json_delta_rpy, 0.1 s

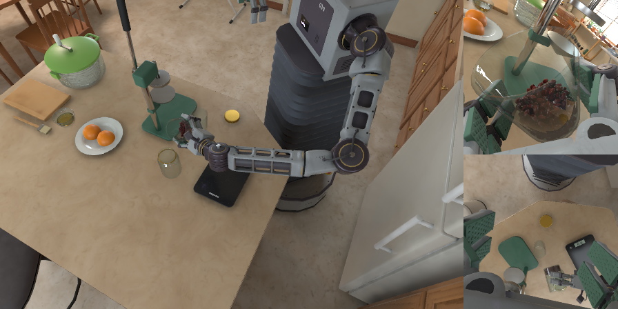R 352 -13 459, 0 0 -100, 0 100 0, 112. L 667 151 149, 34 -89 -30, -54 -45 71, 84. Camera 719 865 1056, -17 -51 -84, -95 32 0

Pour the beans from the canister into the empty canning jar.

{"left": {"position": {"x": 1.4, "y": 1.1, "z": 1.5}, "rotation": {"roll": -0.8, "pitch": 0.8, "yaw": 0.0}, "grip": 0.61}}
